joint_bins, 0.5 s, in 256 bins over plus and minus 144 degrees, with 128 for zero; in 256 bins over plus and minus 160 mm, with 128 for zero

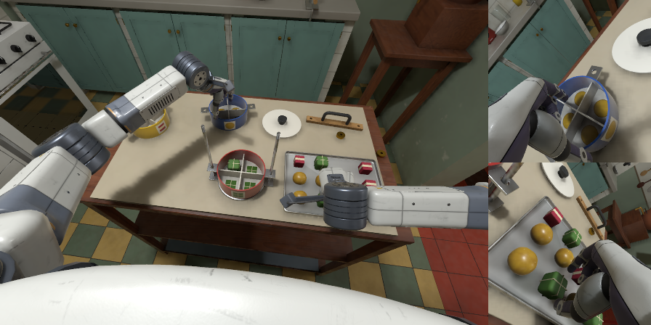R joints 66 48 -100 138 19 -101 86, 399 -189 70, 4 -29 -96, 100 1 4, 29, tips 15 16 124, 15 77 125, 6 43 74, -10 40 66, -21 39 59. L joints 59 31 -58 78 49 -62 19, 689 155 93, 0 0 -100, -94 35 0, 61, tips 15 5 125, 15 -99 125, 6 -44 74, -10 -40 66, -21 -39 59. Torso joints 743. Base. Head 7 56. Camera 120 9 602, 56 7 -83, 13 -99 0

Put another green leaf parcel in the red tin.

127 128 126 126 126 129 129 77 128 128 128 128 128 128 128 128 128 128 128 128 128 128 128 128 128 128 128 128 128 128 161 128 128 128 128 128 128 128 128 128 128 128 128 128 128 128 128 128 128 128 128 128
